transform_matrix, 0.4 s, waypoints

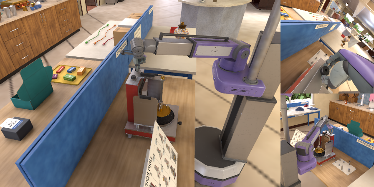R 658 229 419, 0 0 -100, 10 -100 0, 23, tips 13 27 122, 24 66 122, 6 65 123, -8 28 64, -17 31 56. Base. Camera 401 1303 1021, 18 -79 -59, -98 -21 -1
matrix: 0.995 0.098 0.004 0.658 0.098 -0.995 0.004 0.229 0.005 -0.003 -1.000 0.419; gripper: 0.023; thumb: 0.013 0.027 0.122; index: 0.024 0.066 0.122; middle: 0.006 0.065 0.123; ring: -0.008 0.028 0.064; little: -0.017 0.031 0.056
base: 0.000 0.000 0.000

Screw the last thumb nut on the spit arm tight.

matrix: 0.873 0.487 0.002 0.660 0.487 -0.873 0.005 0.229 0.004 -0.003 -1.000 0.419; gripper: 0.027; thumb: 0.012 0.025 0.121; index: 0.024 0.068 0.123; middle: 0.006 0.068 0.123; ring: -0.008 0.028 0.065; little: -0.017 0.031 0.057
